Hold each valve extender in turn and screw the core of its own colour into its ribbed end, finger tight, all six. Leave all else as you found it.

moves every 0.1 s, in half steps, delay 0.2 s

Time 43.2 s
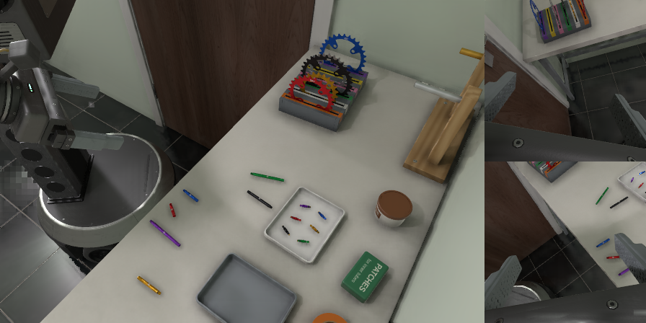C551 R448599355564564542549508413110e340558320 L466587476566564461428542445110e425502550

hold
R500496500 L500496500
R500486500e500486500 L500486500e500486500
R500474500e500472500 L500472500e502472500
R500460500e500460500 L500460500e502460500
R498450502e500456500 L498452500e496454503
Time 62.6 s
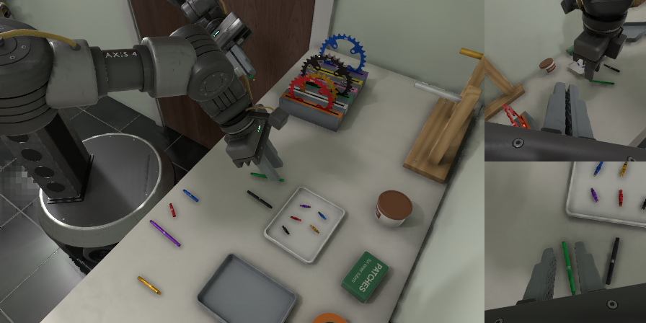C551 R517644360548587486473500404024e436563334 L505616402548518414427563473003e431605510

L500500500500500498500
hold
hold
hold
R502504500500500500489
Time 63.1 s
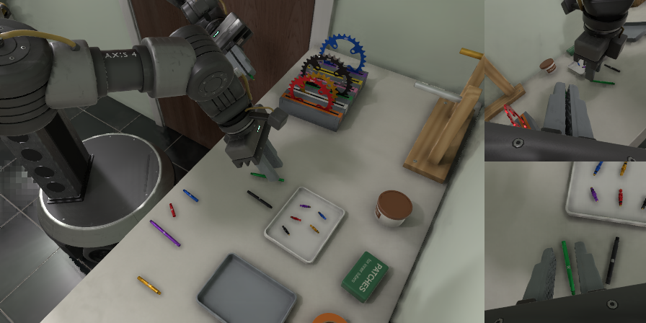C551 R517644360548587486473500404024e436563334 L505616401548517414428563472003e431605510

R504510499
R504514501
R504514501
R504514499500502500500
R504512501
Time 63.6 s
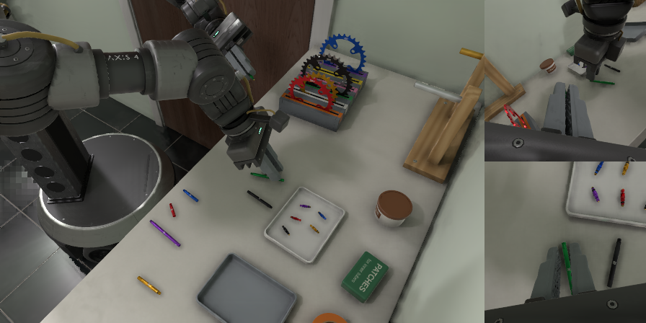C551 R517645360548587486473500404013e436564335 L505616401548518414428563472003e431605510

R502510502
R500508500
R500506500
R500502500
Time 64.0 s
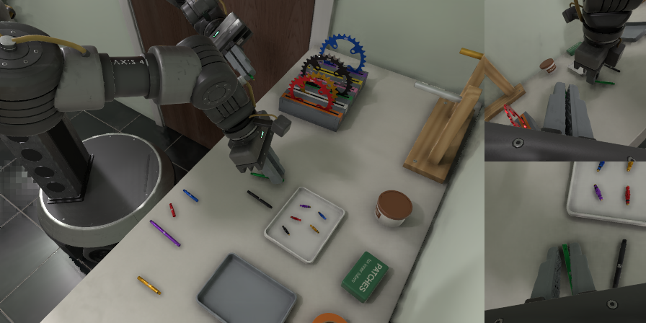C551 R518648360548587486472500404013e437565336 L505616401548518414428563472003e431605510

hold
R500500500500500498487
hold
R498500500500500500500
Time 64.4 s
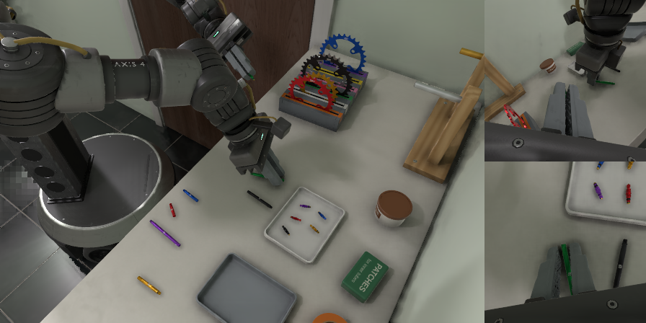C551 R518649360548587486472500404013e437566336 L505616401548517414428563472003e431605510

hold
R500500500
hold
hold
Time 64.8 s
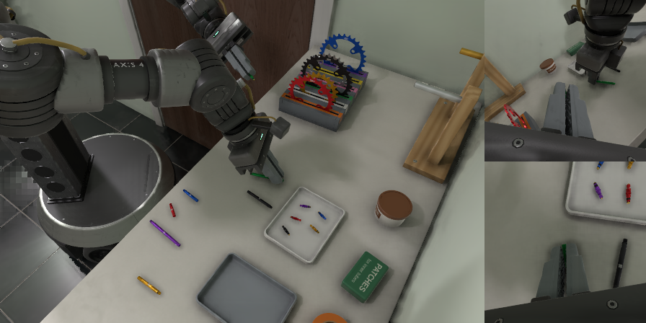C551 R518649360548587486472500404005e437566336 L505616401548517414428563472003e431605510

R499474504
R497448510500494502500
R496430519497468508500
R494432529496438515500 L498498502
R494438531496414515500
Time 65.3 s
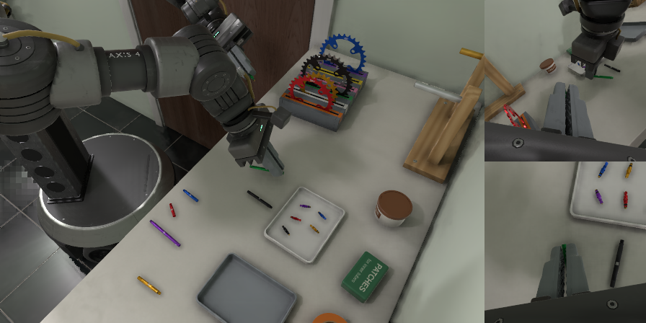C551 R518642361548587488475500403005e436563335 L505616401548518414428563472003e431605510

R492452531498400512500e498458488
R494462531501394506500e501460492
R494466531504390499500e508468499
R492468531507392493500e509480505
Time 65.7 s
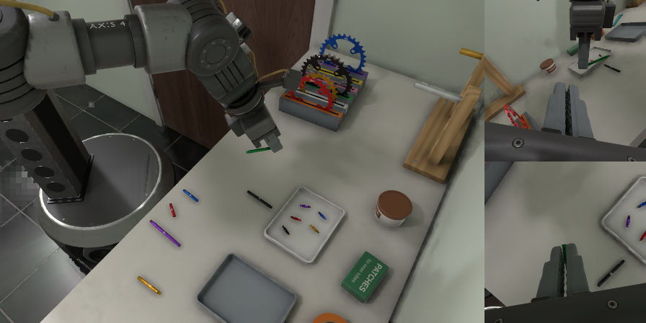C551 R516631368539591512537497407005e436555332 L504616402548517414428563472003e431605510

R492470533508392485500e518484512
R493472535513396476500
R492478533517402474500
R492482529517420474500
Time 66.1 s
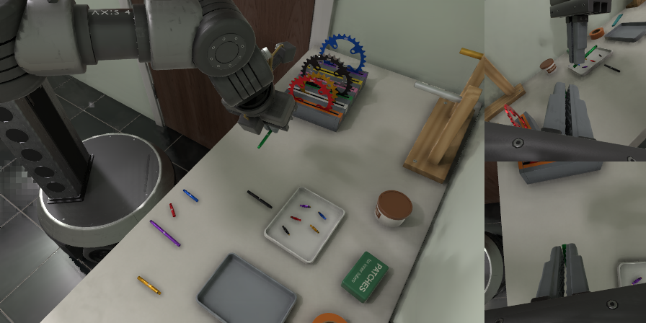C551 R515624374524587542591494459005e438550333 L504616402548517414428563472003e431605510

R495484525515440476500
R493488523513452478500e520484515
R494488527513452478500e520464515 Le495502495
R491486540517450474500e518454514
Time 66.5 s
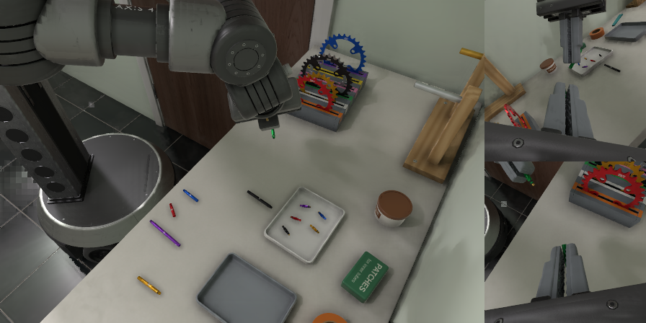C551 R513621380512578562597478509005e443548337 L505616402548518414428563472003e431605510

R486486548517452474500e512460513
R483490551512470482500e503476504
R484498543e497490496
R489500524
